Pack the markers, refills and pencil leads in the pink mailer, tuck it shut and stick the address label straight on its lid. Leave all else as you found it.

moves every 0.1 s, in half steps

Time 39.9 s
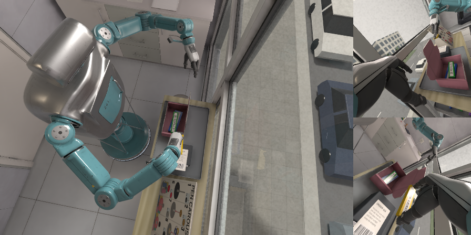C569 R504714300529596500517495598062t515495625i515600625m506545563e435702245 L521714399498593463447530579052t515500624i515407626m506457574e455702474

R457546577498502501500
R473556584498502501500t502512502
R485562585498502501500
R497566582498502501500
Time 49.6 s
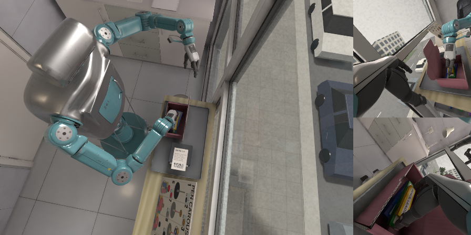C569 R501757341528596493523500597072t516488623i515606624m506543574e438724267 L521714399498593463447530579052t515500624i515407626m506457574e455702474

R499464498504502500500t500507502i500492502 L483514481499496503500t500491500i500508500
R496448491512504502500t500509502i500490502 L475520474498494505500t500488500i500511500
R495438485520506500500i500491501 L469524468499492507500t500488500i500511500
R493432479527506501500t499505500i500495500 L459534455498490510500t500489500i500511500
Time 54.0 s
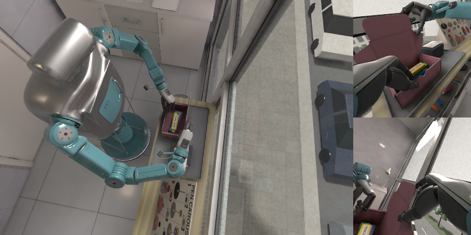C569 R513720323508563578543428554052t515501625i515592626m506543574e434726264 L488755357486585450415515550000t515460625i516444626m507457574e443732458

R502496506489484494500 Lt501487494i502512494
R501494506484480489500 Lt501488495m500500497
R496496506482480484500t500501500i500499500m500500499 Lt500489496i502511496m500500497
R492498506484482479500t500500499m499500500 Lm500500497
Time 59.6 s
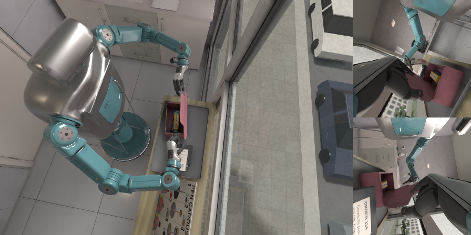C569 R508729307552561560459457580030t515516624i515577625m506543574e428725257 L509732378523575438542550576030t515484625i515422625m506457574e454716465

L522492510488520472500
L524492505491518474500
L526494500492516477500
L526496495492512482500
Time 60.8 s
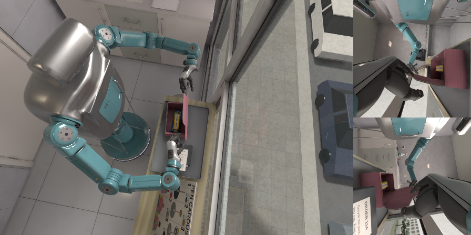C569 R508729307552561560459457580030t515516624i515577625m506543574e428725257 L520729377528561426566544561030t515484625i515422625m506457574e462718455

R495508519494508501500 L488492523499496507500t500512500i500489500
R492514532489510500500e482508493 L490486522498492512500i500491500
R491518539486514502500 L495482513497490514500
R489522550484518503500 L500480504495488519500e494492516
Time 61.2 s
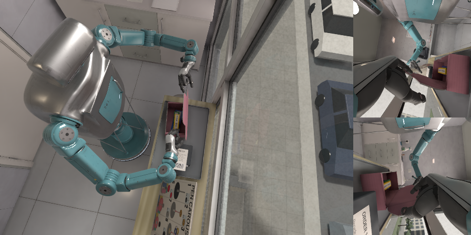C569 R506733314557567549467464587030t515516624i515577625m506543574e425727256 L518726381527562426558550564047t515496625i515411626m506457574e459718459

R487524560481522502500 L502476499495486524500
R486528569477524501500 L501472497494486527500
R488530573477526501500 L502468495492484527500
R490530572477526501500 L502468490491484530500
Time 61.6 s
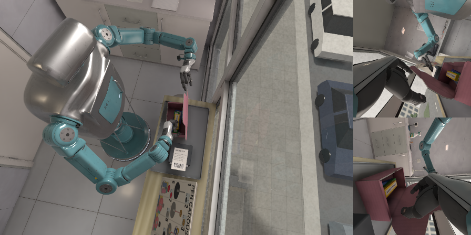C569 R504739328562574526484479596030t515516624i515577625m506543574e422729258 L518720380523563426539563567048t515497625i515411626m506457574e458717461

R490530568477526501500 L502468488489484531500
R493528560479526502500 L498470486489484531500
R495526548481524502500 L495472483490486528500
R496528537483520501500 L493474479489486529500
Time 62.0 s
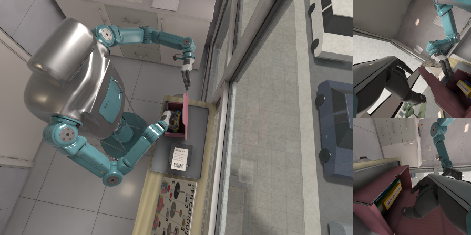C569 R502745339564577504502494600030t515516624i515577625m506543574e425733266 L517713376517562424517574565048t515497625i515411626m506457574e457717463

R499532527485518500500 L493478475489486529500
R500534515489512500500 L491484474488488527500e493500505
R499532507 L491490474489490524500
R498520501 L491500475490492522500
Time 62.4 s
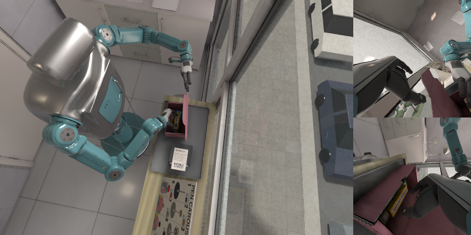C569 R502752341564577494509500600030t515516624i515577625m506543574e425736272 L515710371512559420496581559048t515497625i515411626m506457574e456717464

R500508500500500500500 L494510476490494517500
L495520478494496511500
L497524484498498505500
L500516491
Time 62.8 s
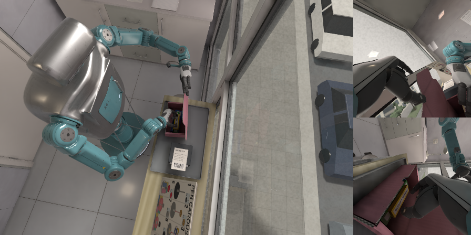C569 R502752341564577494509500600030t515516624i515577625m506543574e425737272 L514714367509557418488582556048t515497625i515411626m506457574e455720462

hold
hold
hold
R500502500 L499506498
R500506500 L499512494
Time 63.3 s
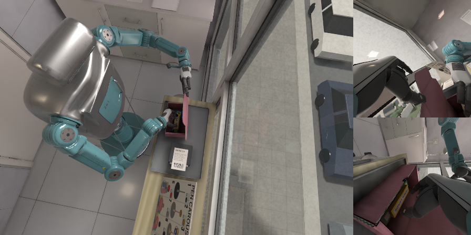C569 R502752341564577494509500600030t515516624i515577625m506543574e425737272 L515715366510557418488582556048t515497625i515411626m506457574e455721461

R500512500 L500518489
R500516500 L500522489
R500516500 L499522492
R498512501 L499516494
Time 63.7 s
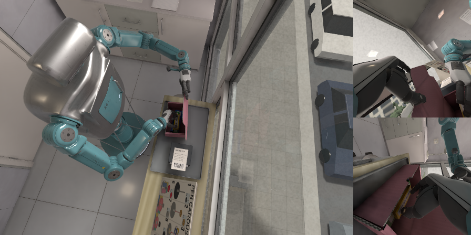C569 R502755341564577494509500600030t515516624i515577625m506543574e424737272 L514719364509557418488582556048t515497625i515411626m506457574e454723459

R498508501 L500506496501500502500
L499502498
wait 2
Ri500501500
hold
Lt500499500
L502500499502502499500t500498500i500502500m500500499
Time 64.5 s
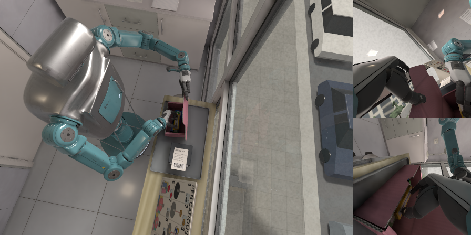C569 R502756342564576494509500600030t515516624i515577625m506543574e423738272 L514720364509557418488582556048t515497625i515411626m506457574e454723459

Rt501500501 L502498499506508498500t500499500i500501500m500500501
L501496497510514493500t500498500i500502500m500499500
L501496497515520489500i500502500m500500499
L499496498515520485500t499500500i500501500m500500501
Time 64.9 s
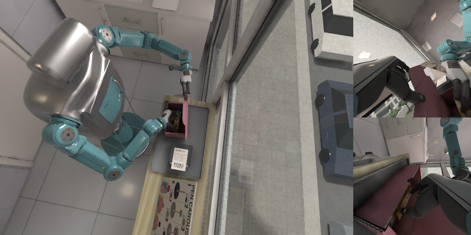C569 R502756342564576494509500600030t514516625i515578625m506543574e423738272 L514720364504562422497578562045t515495625i515413626m506456574e458721457

Rt502500500 L497498497513516479500t500498500i500502500m500500499
L491502500505510472500t500499500i500500499m500500501e505492502
L489504500501506467500i500502500m500500499
L487508501497500464500t499498500i501503500m500500499
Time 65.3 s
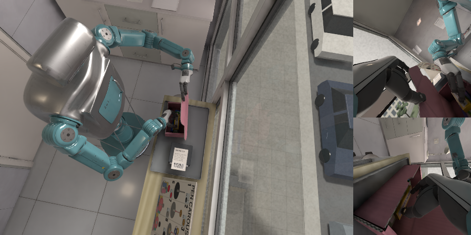C569 R502756342564576494509500600030t514516625i515578625m506543574e423738272 L513720363510565425517573566044t517494625i515413625m506456574e460719457

Ri501501500 L487508501495498463500t498498500m500500498
Rt503500499 L490510502495496463500i501503500m500500498
Ri501500500 L492510501495496463500
L489510500495496463500
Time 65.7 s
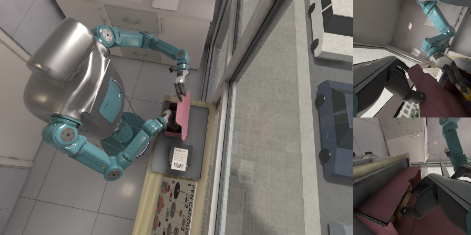C569 R502756342564576494509500600030t515516624i515579625m506543574e423738272 L511721364527558423532570564042t518493625i515415625m506456572e454723459

R499506498 L491512500497496464500t497498500i501503501m500500499
L492512501497498464500
L494510501498498466500
Rt502499501 L497510499498498475500e486510502
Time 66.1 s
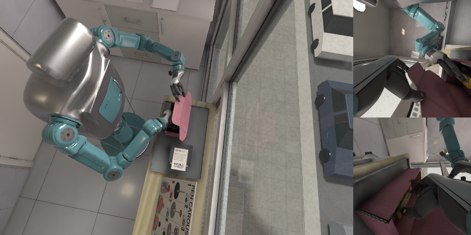C569 R502756341564576494509500600030t515516624i515579625m506543574e423738272 L509723364542547423548561563041t520491625i515415626m506456571e449728459

Ri500499501 L499506498500498485500e493504503
Rt502500501 L499504498501500493500
Ri500499500
L502502499
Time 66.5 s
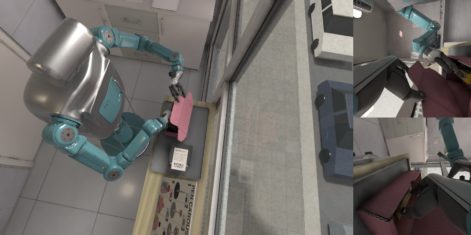C569 R502755341564576494509500600030t515516625i515578626m506543574e423738272 L509724364548543423552557564039t519491625i515416626m506456571e448729459

R500506500
Lt496498500i501504500
L504500498501500502500t496494499i501508499m500500498
L507498497499502507500t496490499i501511499m500500497
L512498497498502516500i501507499m500500497
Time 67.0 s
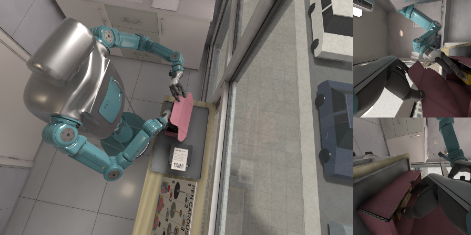C569 R502756342564576494509500600030t515515625i515577625m506543574e423738272 L510723364546544423551558563033t519487624i515421625m506456569e448728459

L514496496500504524500t497496500i501502500m500500498
R500502500 L518494496498504531500t497501500i500498500m500500501
R500496500t503498500i501503500 L520494496497504534500t497503500i500497501m500500504
R500484500502504504500t503491500i501509500 L520494496497504534500t497510500i500492500m500500506
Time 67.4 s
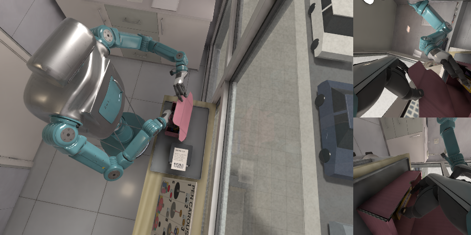C569 R502755341564577494509500600030t516515625i515578626m506543574e424738272 L512723363534551421538569561031t517484624i515420625m506456569e453726456

R500474500502508506500t502484499i500514500 L520494496497504534500t497504500i500498500m500500505
R501468502505518511500t499487500i500512500e513502525 L518494496497506534500t498509500i501494500m500500503
R498468505507526517500t498493500 L518494496497504534500t498504500i500497500
R490476513507530521500i500502500 L518494496497504534500t499508500i501493500e523486488
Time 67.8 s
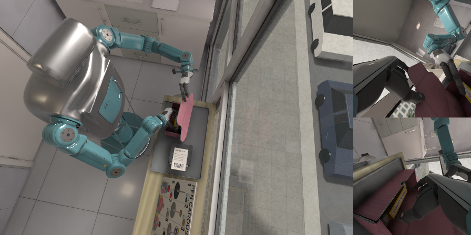C569 R501749342557582490521498598052t516500625i516592626m506543574e426738277 L516721362517556419521578559043t515493624i515414625m506456574e458724453

R486486517507530521500 L517494495497504534500t500502500i500498500e523486488
R482494519507530521500t499501500e517498525 L518494496497504532500t501502500i500497500e520488487
R478498520507530521500e524488509 L516496497498502529500i500499500
R478498519507530521500e525484507 L510498498498502520500
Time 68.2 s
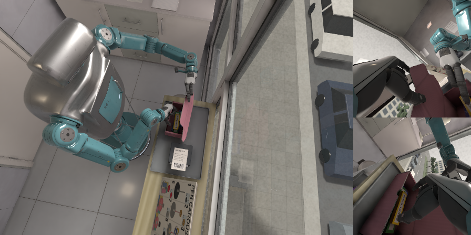C569 R497748345540590483543498590052t515501625i516593626m506543574e430737282 L519720361501557418504582557048t515496624i515410625m506456574e463722450

R479500518509528520500e519488509 L506498498499502513500
R485508515506522515500e512492508
R490518511505516511500e504498505 L502500499
R493526505e496504500
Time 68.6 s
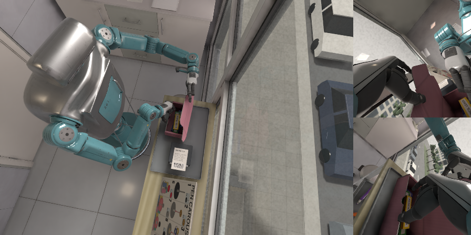C569 R493749348527594482556500583052t515501625i516593626m506543574e433736284 L520720361497556417499583556048t515496624i515410625m506456574e464721449

R498530501501502502500
R500526500
R500518500
hold
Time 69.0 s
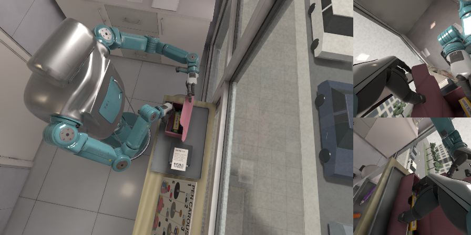C569 R493755349525595482558500581052t515501625i516593626m506543574e431737283 L520720361497556417499583556048t515496624i515410625m506456574e464721449

hold
hold
R500500500500498500500 L500500500502504499500t500499500i500501500
R500500500500494500500 L500498500504508498500t500498500i500503500
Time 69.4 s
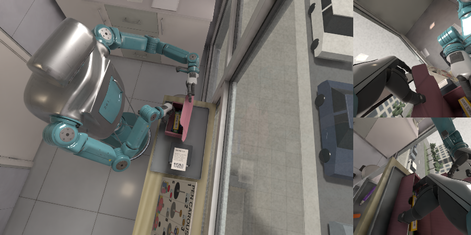C569 R493755349526595482557500582052t515501625i516593626m506543574e431737283 L520720361496557418501582557047t515496624i515410625m506456574e464721449

R500500500500488500500 L500498500508516494500t500496500i500505500
R501500497500484500500 L500498500510524489500t500498500i500503500
R501500497500482500500 L500498500509524485500t500497500i500504500
R500500500500484500500 L500498500505518482500t500499500i499500500
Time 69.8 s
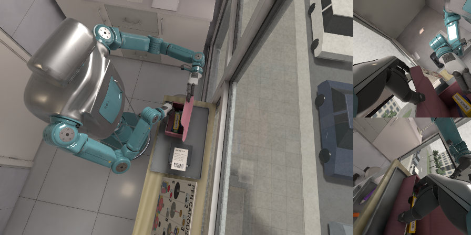C569 R493755349527595485547500588052t515501625i516593626m506543574e431736280 L519720361489562423516578561042t516493624i515415625m506456574e469717445

R500500500500490500500 L498500501500508476500
L496502502495502469500t499499500i500499500
R500500500 L496504502492496466500i501500500
L498506501489494465500t498498500i501502500
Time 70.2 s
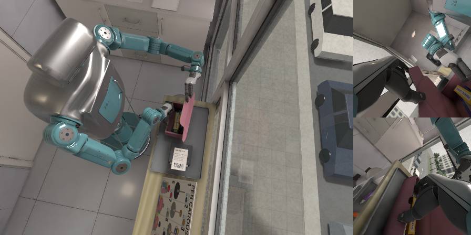C569 R493755349528595486545500589052t516501625i515593626m506543574e432735280 L519720361503560420533575558041t518492625i514414625m506456574e469718445

Rt499505500i500495500m500500499 L500508500489492465500t498497500i501505500
Rt500509501i501491501m500500497 L502508499491492465500t497492500i501510500m500500498
L502510499492494466500t497487499i502515499m500500497e483514507
Rt499504500i501496500m500500497 L504510498493494468500t495487499i502515499m500500497e487512506
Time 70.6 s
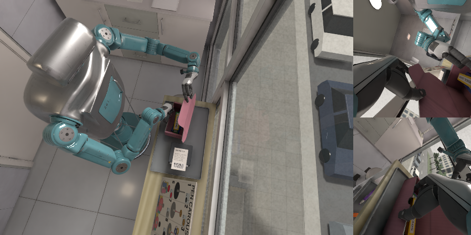C569 R493755349528595486545500589044t517507625i514588626m506544572e432735280 L520722361521552417547569555030t522484624i515422625m506456572e464722447

Rt498500499i501499500m500500497 L504508498493496475500t494491499i501509500m500500497
Rt498498499i501501500m500500497 L504506498497498484500t493498500i501502501m500500497
Rt498497500i501502500 L503504497499500492500t493502500i501500500m500500497
Lt493504500i501499500m500500497
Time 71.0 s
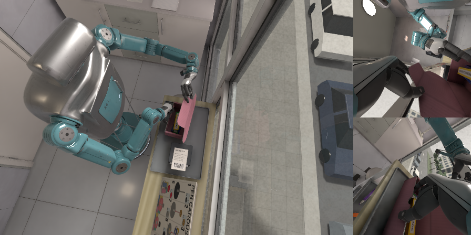C569 R493755349528595486546500589047t517505625i514590625m506544568e432735280 L521722361527548417553565555025t522480624i514423625m506456568e463723447

Rt498498500i501501500m500500501 Lt493505500i501498500
Ri501501500m500500502 Lt493506500i501497500m500500501
Rt499498499m500500503
Ri502501500 Lt493507501i501497501m500500503
Rt499498500m500500502 L501504497502502499500t493509501i501496501m500500504
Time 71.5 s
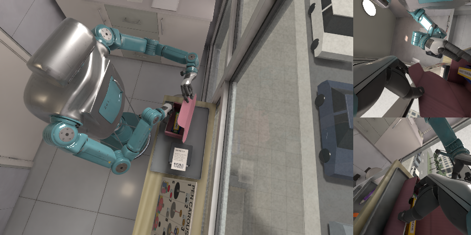C569 R493755349528595486545500589049t516503624i514591625m506543571e432735280 L521722361527548417553565555027t522480624i514421625m506456569e463724447

L498506496503506501500t493510501i501495500m500500505
Ri501501500 L498506494503508503500t493511501m500500504
Rm500500501 L499508492505508502500t492512500i502497500
L499510492505508502500t491512499i502498500
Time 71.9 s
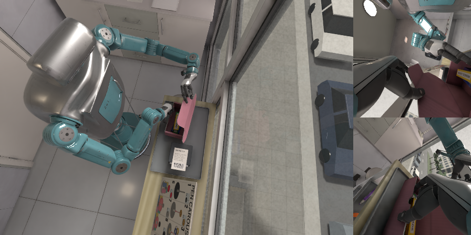C569 R493755349528595486545500589050t516502625i514591625m506543572e432735280 L520723361523550417554565554033t521484625i513416625m506456574e464723446

L500510491505506496500t490512499i503498500
L503512492504502489500t490512499i503499500
L506514493505498482500t489512499
L506516493506496478500t489512499i503500501
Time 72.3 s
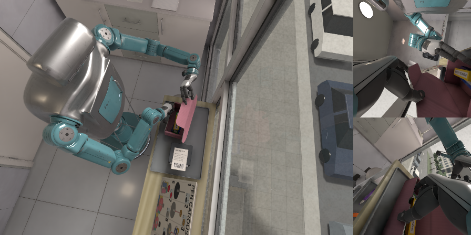C569 R493755349528595486546500589051t517502625i513592625m506543573e432735280 L520724360525551418558560555038t518488624i514414625m506456574e465722445

L508516492507494477500t489511499
L509516492508492479500t490511499i503501501
L509514492511490480500t497502500i501504500
L508516492514488481500t501499500i500504500m500500498
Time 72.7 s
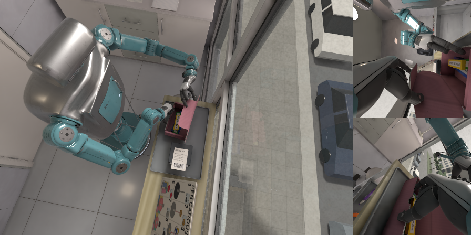C569 R493755349528595486546500589051t517502625i513592625m506543573e432735280 L522726358537551422563548561041t513492624i515414626m506456574e463723447

L505516491513486485500t502498500m500500497
L503518492513484490500t502498500i500503500
L503520492512482497500e491496519
L502520495508480503500t501501500i501500500m500500503e491496519
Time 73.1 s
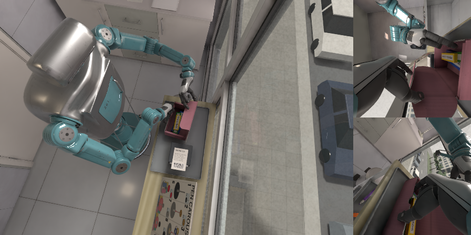C569 R493755349528595486546500589051t517502625i513592625m506543573e432735280 L523728357548553430560538571038t515489624i514416625m506456571e462723450

L503516497504484505500t500502500i501500500
L501512497503488503500
L501510497
hold
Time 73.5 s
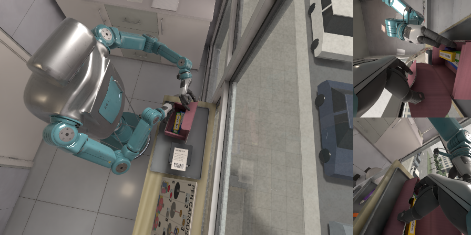C569 R493755349528595486546500589051t517502625i513592625m506543573e432735280 L523731357554556437551537577040t515491624i514415625m506456574e460723452

Li501501501
hold
Li502502501
hold
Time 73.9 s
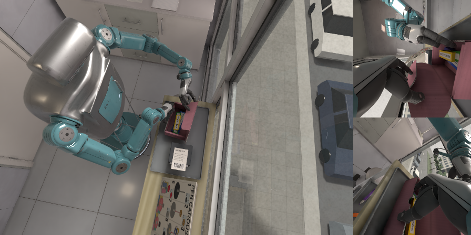C569 R493755349528595486546500589051t517502625i513592625m506543573e432735280 L523731357554556437551537577040t515491624i515415626m506456574e460723452

L499502503501500502500
L497498508499502503500i501502500
L493492518497506503500
L491486526497508503500
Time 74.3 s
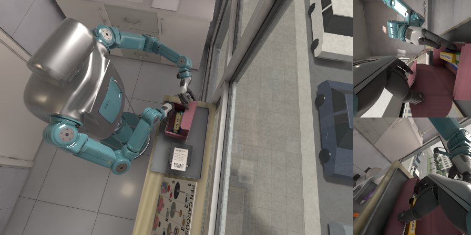C569 R493755349528595486545500589051t516502625i514592625m506543573e432735280 L522730359552555435553539576041t515491624i516414626m506456574e460723453

L489480531494510502500
L491478534494512501500i500504499
R502496499500504500500 L494478537494512501500
R502490499500510500500 L499478538492512501500
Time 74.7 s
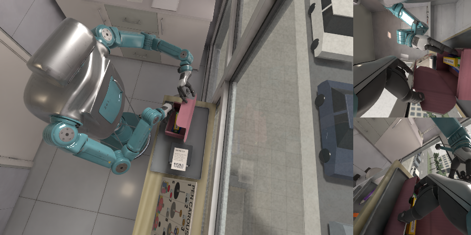C569 R493755349528595486546500589051t516502625i514592625m506543573e432735280 L520725366547553429558542570039t515491624i516417625m506456574e458722456

R503484501 L505480537494512501500i499501500
R503480501t500499499i501501500m500500501 L510484537496512500500t500497500i499504500
R504476498t499499500 L514492533499516498500t500495500i499505500
R502474499500496500500t499502500i500496500m500500501 L519506524506518498500t500495500i500503500
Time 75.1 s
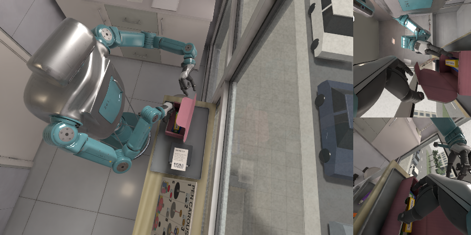C569 R494751348527595485549500587052t515501624i515593625m506543574e433734281 L521722373539550423565544562035t515489624i515421625m506456574e460720456

R499474494502490499500t500508500i500490500 L523516514510522498500t500500501i500500501
R500474485505486496500t500512500i500487500 L522526506514524496500t500496500i500504500m500500499
R499478472507480491500t500511500i500494500 L522530499514522496500t500498500i500501500m500501500
R496482460508476488500t500504500i500495500 L518528496512520497500t500497500i500503500m500501500
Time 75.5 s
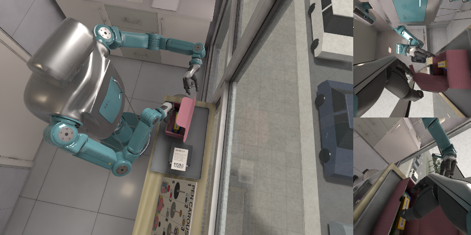C569 R494745346532594491540496592035t515512624i515581625m506543574e434733276 L526727375528555421575538554030t515485624i515424625m506457574e468715449

R494484452510472487500t500503500i500497500 L514520496510514498500i500498500m500500501
R496482445511470484500t500502500 L507512497508510499500
R497480443512470482500t500499500 Lm500499500
R498480440512470482500t500504500i500495500m500500499
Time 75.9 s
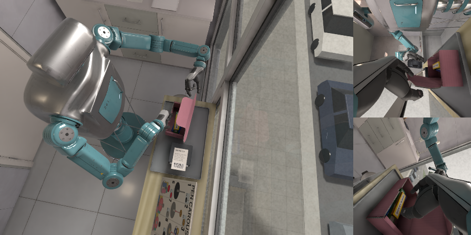C569 R493741335543590506518485597032t515514625i515578625m506543574e426730261 L527730375522559422580535549029t515484625i515422625m506457575e473712443

R501482438512470482500t500502500i500499500m500500501
R505482437511472480500t500504500i500497500m500500499
R507480436513474479500t500500499i500502500m500500501
R510480437515474478500t500499500
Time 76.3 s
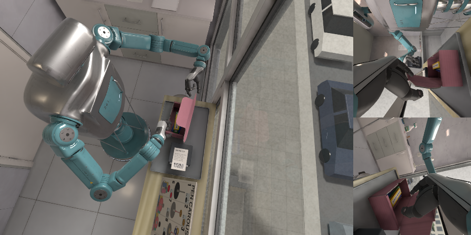C569 R494736322553582523495476597027t515517624i515576625m506543574e418725250 L527730375522559422580535549030t515484625i515422625m506456574e473712443

R513482440515474478500t500499500e478496484
R516482443515474478500e488502497
R518482451513478479500
R522486460513482479500
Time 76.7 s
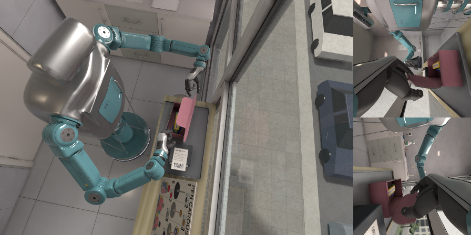C569 R498732311559569541474468591029t515516624i515577625m506543575e414725248 L527730375522559422580535549030t515484625i515422625m506456574e473712443

R528490470512484482500
R532492479509488485500
R534496492505492491500
R530498500
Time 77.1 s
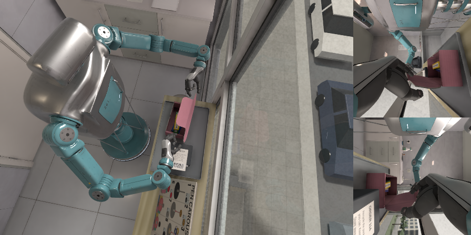C569 R504730306562559552462465586029t515516624i515577625m506543575e420725251 L527730375522559422580535549030t515484625i515422625m506456574e473712443

R520500502499500498500
hold
hold
hold
hold
